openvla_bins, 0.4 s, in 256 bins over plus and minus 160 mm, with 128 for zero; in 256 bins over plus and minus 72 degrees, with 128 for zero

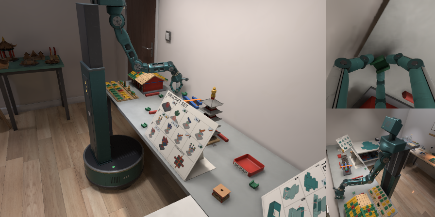R 115 -155 1846, 0 87 50, -83 27 -48, 31, tips 0 -25 152, 19 11 152, -21 12 152. Base. Camera 729, 5 -89 -45

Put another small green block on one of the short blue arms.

121 114 91 128 125 127 28 128 128 128 128 128 128 128 128 128 128 128 128
